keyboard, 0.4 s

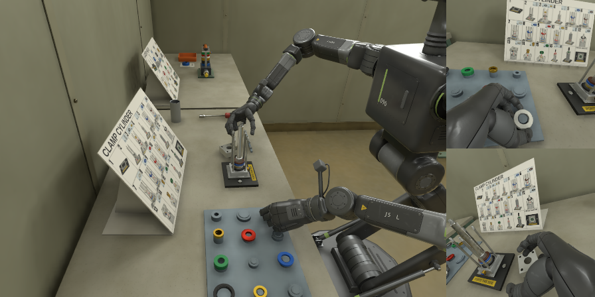R 86 531 977, 7 53 -84, -100 0 -8, 60, tips 15 9 124, 24 84 125, 6 84 125, -10 40 66, -22 39 59. L 155 595 615, -19 74 64, 96 1 27, 23, tips 15 -20 124, 15 -72 126, 6 -43 74, -10 -40 66, -21 -39 60. Base. Camera 614, 1 53 85, 100 -2 0

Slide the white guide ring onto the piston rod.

L> r17 x16 thumb 0 -2 0 index 0 1 0 middle 0 0 -4 ring 0 0 -3 little 0 -1 -3
